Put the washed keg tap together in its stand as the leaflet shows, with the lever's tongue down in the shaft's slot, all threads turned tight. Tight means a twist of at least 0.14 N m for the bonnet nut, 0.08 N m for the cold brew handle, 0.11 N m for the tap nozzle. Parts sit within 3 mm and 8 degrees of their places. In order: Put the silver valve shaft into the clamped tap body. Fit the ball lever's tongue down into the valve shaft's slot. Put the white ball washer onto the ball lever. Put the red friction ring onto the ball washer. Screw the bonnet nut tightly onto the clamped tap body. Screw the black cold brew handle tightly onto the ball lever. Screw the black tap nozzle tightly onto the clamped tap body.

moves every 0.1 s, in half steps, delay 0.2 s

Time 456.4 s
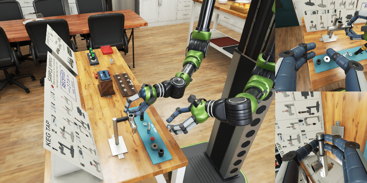C535 R487641422422560480557580518010t500486645i512515647m488512646e581606511 L528629390415553500500500600023t500521646i512480646m488480646e632606437

R507502490488500530500
R506502492490500527500
hold
hold
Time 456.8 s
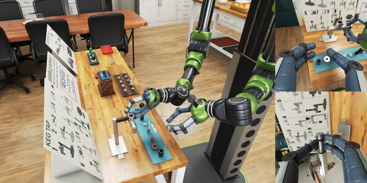C535 R488641420413543477541590513010t500486645i512515647m488512646e580605509 L528629390415553500500500600023t500521646i512480646m488480646e632607437

hold
hold
hold
Rt500508497i500492497m500493498
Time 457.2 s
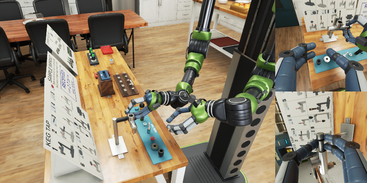C535 R488641420411539476537592512010t500486645i512515647m488512646e580605508 L528629390415553500500500600023t500521646i512480646m488480646e632607437

R504496502t500503499i500497499m500498499
R505496503t500499500i500501500m500501500
Rt500498500i500502500m500502500
R504498505500498500500t500497500i500503500m500503500
R502498505505496496500t500496500i500504500m500504500
